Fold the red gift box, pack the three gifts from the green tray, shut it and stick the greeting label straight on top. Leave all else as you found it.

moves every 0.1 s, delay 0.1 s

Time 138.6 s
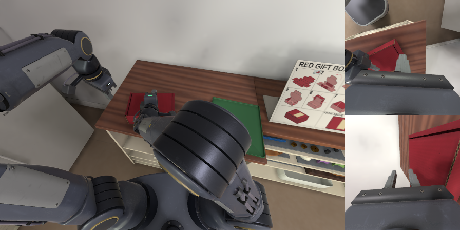C555 R475617366501534594500594466033e503538270 L433602347501599514414493551000e423529263 E500555

B492450495
B492446494
B492444493
B492440493
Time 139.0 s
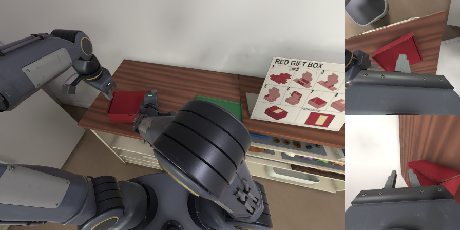C555 R475617366501534594500594466033e502538270 L433602347501599514414493551000e422529263 E500555

B491439493
B490435493
B490433493
B490431493
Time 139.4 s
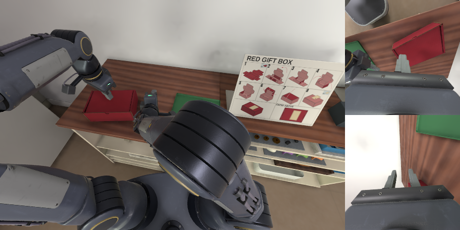C555 R475617366501534594500594466033e505538270 L433602347500599514414493551000e425529263 E500555

B490429492
B489429492
B489426491
B489424491
